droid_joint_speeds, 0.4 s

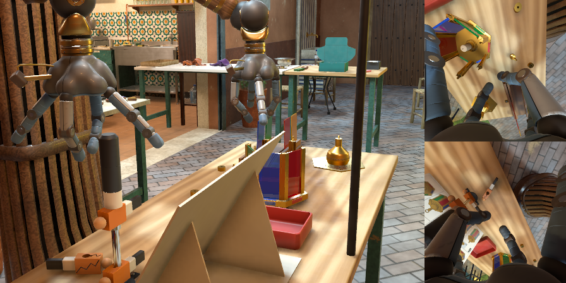R joints 89 89 -118 133 69 -71 -56, 416 -426 238, 0 0 -100, -25 97 0, 35, tips 0 -27 179, 146 0 157, 0 27 179, -146 0 158. L joints 51 63 -102 118 59 -92 97, 552 145 205, 3 0 -100, -88 -47 -2, 20, tips 0 20 178, 143 0 160, 0 -20 179, -144 0 159. Torso joints 522. Base. Camera 1033 -1124 474, -43 87 -24, 90 44 -2

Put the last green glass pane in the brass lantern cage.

[0.00, 0.00, 0.00, 0.00, 0.01, 0.00, 0.00, 0.82, 0.000, 0.000, 0.000, 0.000, 0.000, 0.000, 0.000, 0.000, 0.000, 0.000, 0.000, 0.000, 0.67, 0.21, -0.23, 0.21, 0.10, 0.21, -0.71, 0.90, 0.000, 0.000, 0.000, 0.005, 0.000, -0.006, 0.000, 0.000, 0.000, -0.003, 0.000, -0.003, -0.002, 0.000, 0.000, 0.000]
